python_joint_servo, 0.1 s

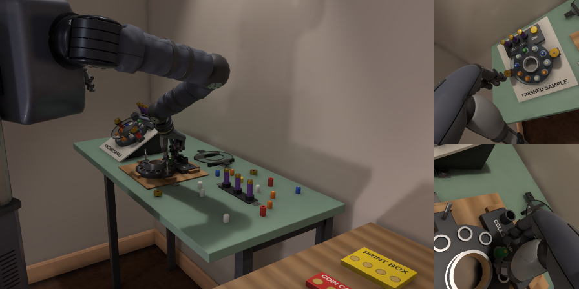R joints 76 22 -116 93 30 -53 93, 547 -43 44, 0 0 -100, 98 17 0, 15, tips 15 26 124, 15 68 125, 7 43 70, -10 40 62, -22 39 56. L joints 40 81 -39 128 63 -65 38, 461 315 273, 1 0 -100, -99 17 -1, 96, tips 15 12 123, 21 -106 124, 4 -106 125, -13 -107 122, -28 -104 102. Torso joints 780. Base. Camera -576 -920 526, 82 49 -29, 52 -86 1
right.servo_j([1.334, 0.386, -2.026, 1.616, 0.526, -0.934, 1.616])
right.gripper.move(0.015)
right.move_thumb(0.015, 0.026, 0.124)
right.move_index(0.015, 0.068, 0.125)
right.move_middle(0.007, 0.043, 0.070)
right.move_ring(-0.010, 0.040, 0.062)
right.move_little(-0.022, 0.039, 0.056)
left.servo_j([0.700, 1.408, -0.681, 2.243, 1.101, -1.136, 0.670])
left.gripper.move(0.096)
left.move_thumb(0.015, 0.012, 0.123)
left.move_index(0.021, -0.106, 0.124)
left.move_middle(0.004, -0.106, 0.125)
left.move_ring(-0.013, -0.107, 0.122)
left.move_little(-0.028, -0.104, 0.102)
torso.move(0.780)
base.move(0.000, 0.000, 0.000)

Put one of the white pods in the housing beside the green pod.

right.servo_j([1.348, 0.461, -2.031, 1.696, 0.504, -0.936, 1.611])
right.move_thumb(0.015, 0.025, 0.124)
right.move_index(0.015, 0.069, 0.126)
right.move_middle(0.006, 0.044, 0.074)
right.move_ring(-0.010, 0.040, 0.064)
right.move_little(-0.021, 0.039, 0.057)
left.servo_j([0.701, 1.407, -0.681, 2.245, 1.099, -1.139, 0.672])
